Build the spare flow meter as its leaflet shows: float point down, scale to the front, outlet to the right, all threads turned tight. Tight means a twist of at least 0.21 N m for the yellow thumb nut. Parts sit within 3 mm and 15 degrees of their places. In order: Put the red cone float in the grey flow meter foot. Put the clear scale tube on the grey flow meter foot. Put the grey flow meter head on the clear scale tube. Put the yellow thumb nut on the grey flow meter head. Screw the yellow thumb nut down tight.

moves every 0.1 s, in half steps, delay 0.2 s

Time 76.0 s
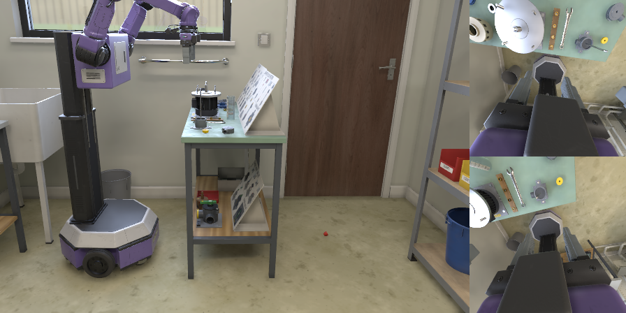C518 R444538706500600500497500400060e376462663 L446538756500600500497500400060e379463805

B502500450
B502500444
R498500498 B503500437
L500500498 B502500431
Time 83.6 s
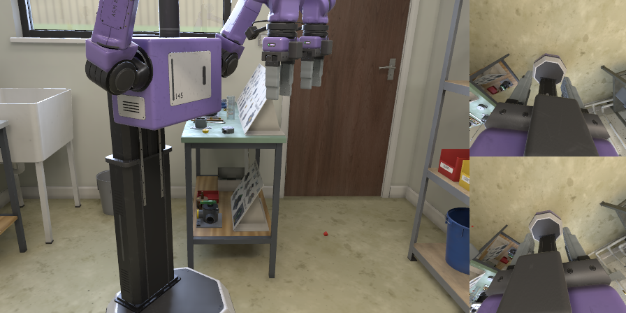C518 R536538473500600499450500413060e452462469 L561538516500600500450500414060e526463590

R502500500 L502500500 B550502550
L502500502500498500500 B556503557
B562503563
B567504569
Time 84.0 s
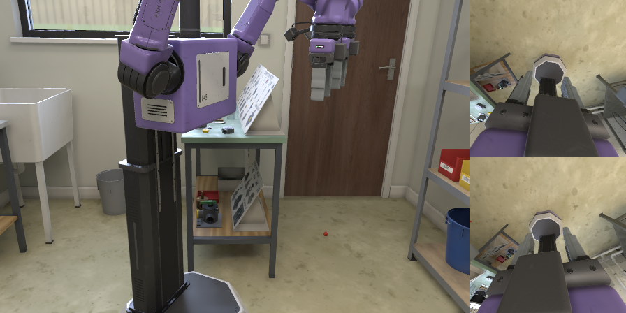C518 R561538477501600500462500408060e481462462 L580538523500600500461500408060e537463593

L504502502 B570504573
B573505578
R500500504 B576505580
L500500504 B578506583
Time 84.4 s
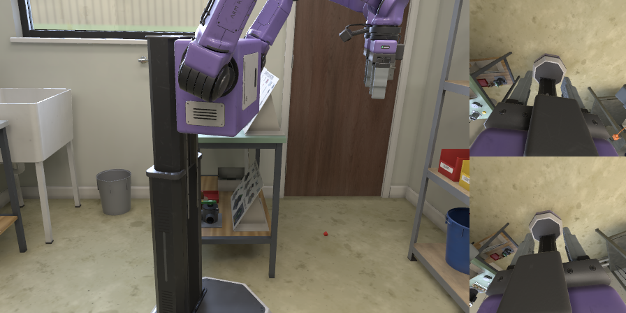C518 R599538490500600500481500402060e524462459 L609538539500600500481500402060e552463599

B578506583
B578506583
B577506581
B575506580
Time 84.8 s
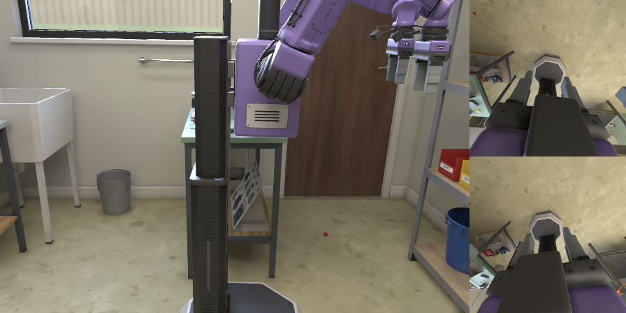C518 R639539515500600500504500400060e572462467 L636538565500600500505500400060e568463609

B572505577
B568505571
B564504568
B559504563
